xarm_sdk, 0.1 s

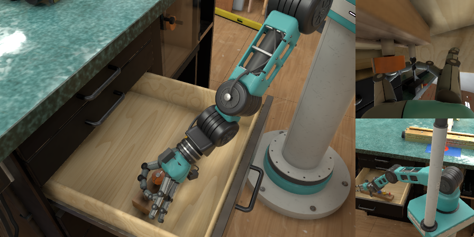R 751 242 617, 86 17 -48, -17 98 3, 6, tips 0 -14 107, 19 71 120, 0 8 109, -19 71 120. Camera 799 628 1223, -23 -67 -70, -94 34 -1
arm.set_servo_cartesian([751.0, 242.4, 616.5, 176.6, 61.0, -172.9])
arm.set_gripper_position(52)
arm.move_thumb(0.0, -13.5, 107.3)
arm.move_index(19.3, 70.7, 120.1)
arm.move_middle(0.0, 7.7, 109.2)
arm.move_ring(-19.3, 71.0, 119.9)

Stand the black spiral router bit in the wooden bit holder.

arm.set_servo_cartesian([751.2, 242.6, 610.8, 176.5, 61.0, -173.0])
arm.set_gripper_position(0)
arm.move_thumb(0.0, -7.8, 104.4)
arm.move_index(19.3, 74.6, 117.0)
arm.move_middle(0.0, -1.6, 103.9)
arm.move_ring(-19.3, 70.9, 120.0)
